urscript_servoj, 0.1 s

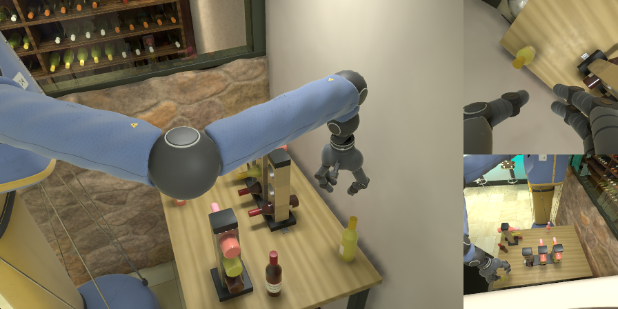R joints 83 45 -87 70 -75 -3 -15, 955 -422 267, 16 10 -98, -64 77 -3, 35, tips 0 -30 176, 15 28 178, -15 28 178. Torso joints 918. Base. Camera 460 -1072 1010, 20 77 -61, 95 -31 -8
servoj([1.4479, 0.7800, -1.5181, 1.2210, -1.3152, -0.0561, -0.2686])
rq_move(196)
set_thumb([0.000, -0.030, 0.176])
set_index([0.015, 0.028, 0.178])
set_middle([-0.015, 0.028, 0.178])
set_torso([0.918])
set_base([0.000, 0.000, 0.0000])

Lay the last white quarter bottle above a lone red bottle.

servoj([1.5070, 0.7152, -1.6868, 1.0522, -1.3095, 0.0538, -0.2391])
rq_move(195)
